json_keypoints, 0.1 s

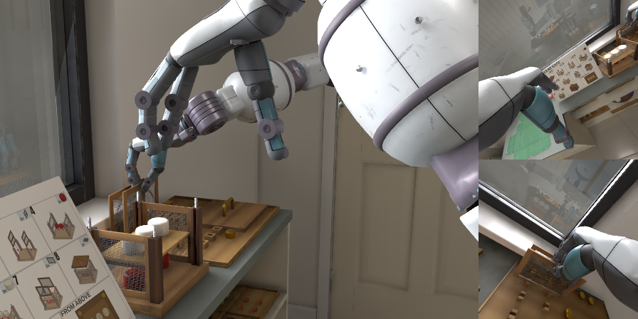R 904 -121 148, 26 0 -97, 97 -3 26, 0, tips 21 48 153, 34 68 154, 9 68 155. L 459 546 410, 0 1 -100, -100 2 0, 119, tips 21 14 152, 30 -130 154, 6 -130 154. Base. Camera 230 1171 543, 30 -93 -23, -95 -31 0
{"right": {"points": [872.6, -120.4, 263.4, 894.2, -120.5, 144.9, 913.5, -121.0, 150.1], "thumb": [21.4, 48.2, 153.1], "index": [33.6, 68.1, 154.0], "middle": [8.8, 67.8, 154.8]}, "left": {"points": [459.5, 545.6, 530.4, 389.9, 548.0, 410.5, 528.9, 544.8, 410.3], "thumb": [21.4, 13.5, 151.9], "index": [29.9, -129.6, 153.6], "middle": [5.8, -130.1, 154.5]}, "base": [0.0, 0.0, 0.000]}

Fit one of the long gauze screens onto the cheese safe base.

{"right": {"points": [872.5, -120.3, 274.4, 894.2, -120.5, 155.9, 913.5, -121.0, 161.1], "thumb": [22.8, 61.5, 148.3], "index": [32.5, 63.1, 152.2], "middle": [8.1, 59.8, 150.8]}, "left": {"points": [459.6, 545.4, 530.4, 390.0, 547.8, 410.4, 528.9, 544.6, 410.3]}, "base": [0.0, 0.1, 0.000]}
